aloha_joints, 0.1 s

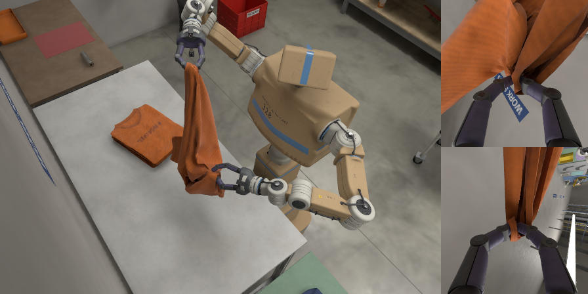R joints 138 31 -71 70 -56 21 22, 465 -88 829, 59 79 -14, -80 60 0, 0, tips 0 -7 147, 0 9 148. L joints 94 52 -75 106 -30 13 49, 498 98 502, 41 -87 -25, 56 46 -69, 0, tips 0 9 146, 0 -7 148. Torso joints 587. Base. Camera 888 606 1558, -36 -45 -82, -80 60 3
[1.640, 0.913, -1.306, 1.843, -0.529, 0.233, 0.849, 0.00, 0.000, 0.009, 0.146, 0.000, -0.007, 0.148, 2.407, 0.545, -1.233, 1.224, -0.978, 0.362, 0.382, 0.00, 0.000, -0.007, 0.147, 0.000, 0.009, 0.148, 0.587, 0.000, 0.000, 0.000]

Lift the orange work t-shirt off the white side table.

[1.640, 0.913, -1.306, 1.843, -0.529, 0.232, 0.849, 0.00, 0.000, -0.025, 0.123, 0.000, 0.041, 0.108, 2.407, 0.545, -1.232, 1.225, -0.978, 0.361, 0.383, 0.00, 0.000, 0.028, 0.122, 0.000, -0.039, 0.109, 0.587, 0.000, 0.000, 0.000]
